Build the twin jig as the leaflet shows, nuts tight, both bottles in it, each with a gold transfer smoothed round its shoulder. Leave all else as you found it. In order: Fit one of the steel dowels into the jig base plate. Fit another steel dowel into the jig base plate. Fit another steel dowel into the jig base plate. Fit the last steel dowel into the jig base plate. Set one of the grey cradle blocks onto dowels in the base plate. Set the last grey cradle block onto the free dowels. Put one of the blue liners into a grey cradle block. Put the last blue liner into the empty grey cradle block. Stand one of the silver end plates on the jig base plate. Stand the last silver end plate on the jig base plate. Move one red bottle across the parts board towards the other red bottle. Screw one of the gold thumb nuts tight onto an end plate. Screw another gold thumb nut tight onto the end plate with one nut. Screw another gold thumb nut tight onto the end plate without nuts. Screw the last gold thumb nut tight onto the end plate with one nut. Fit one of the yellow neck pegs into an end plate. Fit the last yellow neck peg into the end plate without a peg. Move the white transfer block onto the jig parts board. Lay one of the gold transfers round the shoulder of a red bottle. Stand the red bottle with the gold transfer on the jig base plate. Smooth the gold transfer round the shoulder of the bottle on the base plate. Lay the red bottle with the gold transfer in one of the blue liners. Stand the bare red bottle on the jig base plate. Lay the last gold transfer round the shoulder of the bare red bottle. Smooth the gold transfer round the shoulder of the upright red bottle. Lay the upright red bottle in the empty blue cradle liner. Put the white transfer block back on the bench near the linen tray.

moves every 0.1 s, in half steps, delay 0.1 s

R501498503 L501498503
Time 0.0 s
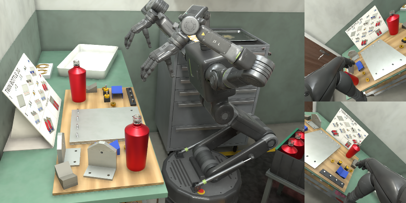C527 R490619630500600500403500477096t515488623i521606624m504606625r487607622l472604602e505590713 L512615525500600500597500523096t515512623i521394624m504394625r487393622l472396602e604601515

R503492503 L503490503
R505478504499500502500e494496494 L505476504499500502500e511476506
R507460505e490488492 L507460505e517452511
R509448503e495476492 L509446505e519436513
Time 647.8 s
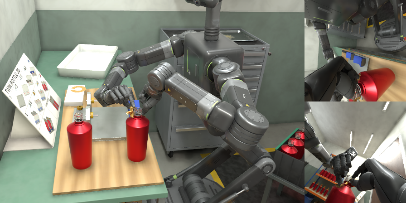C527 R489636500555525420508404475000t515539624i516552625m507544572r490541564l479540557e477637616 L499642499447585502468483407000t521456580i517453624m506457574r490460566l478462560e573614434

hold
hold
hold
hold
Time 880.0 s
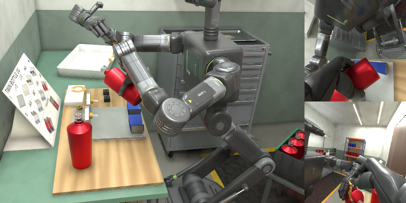C527 R465592563569566470521442421000t514541625i516553626m506544568r490541561l479540555e473619636 L483636534467594512442490419070t515500624i521415626m504415626r487414622l473411609e522620455

R502530501
R501530498
R499530496
R499528496
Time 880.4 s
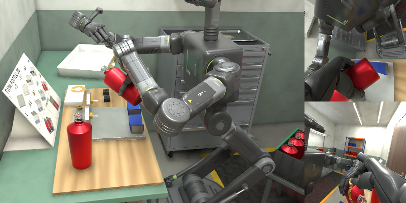C527 R464599562569566470521442421000t514541625i516553626m506544568r490541561l479540555e474623636 L483636534467594512442490419070t515500624i521415626m504415626r487414622l473411609e522620455

R499528496e500510500
R498528493e502508501
R496528492
R496524488 Lt498445489i499530494r501509499
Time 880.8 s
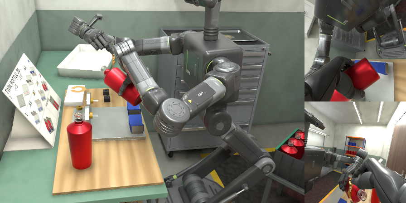C527 R463605561569566470521442421000t514541625i516553626m506544568r490541561l479540555e474625636 L483636534467594512442490419070t515500624i521415626m504415626r487414622l473411609e522620455

R496512482
R497496478
R497488473
R493490472
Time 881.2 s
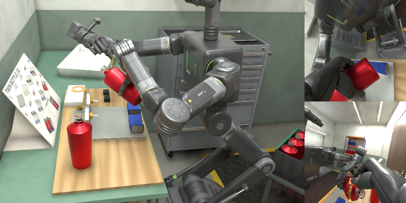C527 R462607557569566470521442421000t514541625i516553626m506544568r490541561l479540555e474625632 L483636534467594512442490419070t515500624i521415626m504415626r488414622l473411609e522620455

R491492471
R491496473
R491500473
R490502475498500499500
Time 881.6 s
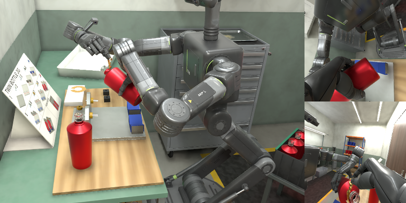C527 R460607550569566470521442421000t514541625i516553626m506544568r490541561l479540555e473622625 L483636534467594512442490419070t515500624i521415626m504415626r488414622l473411609e522620455

R488506474498502499500
R487510476498502499500
R489512479498502499500
R490514481
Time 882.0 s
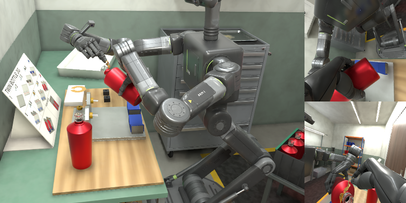C527 R456609545569565469520441422000t514541625i516553626m506544568r490541561l479540555e473621620 L483636534467594512442490419070t515500624i521415626m504415626r488414622l473411609e522620455

R490512486498502499500
R494510494
R498504499
R502500501
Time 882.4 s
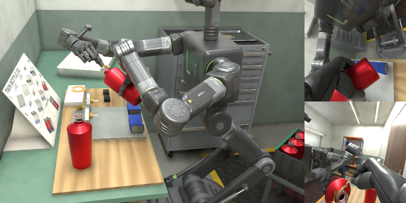C527 R454611542569564468519440422000t514541625i516553626m506544568r490541561l479540555e473621617 L483636534467594512442490419070t515500624i521415626m504415626r488414622l473411609e522620455

hold
hold
R502500501498502499500
R501504498497502497500
R499508497493504495500 L504494501501498503500
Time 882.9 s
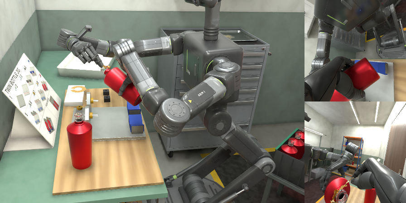C527 R454612541569564467518440422000t514541625i516553626m506544568r490541561l479540555e473622617 L483636534467594512442490419070t515500624i521415626m504415626r488414622l473411609e522620455

R499510496491506495500 L504494501501498504500t499445490
R501512498492506493500 L504494501502498505500
R501512498494506494500
R500514500494506494500 L503496503503498503500
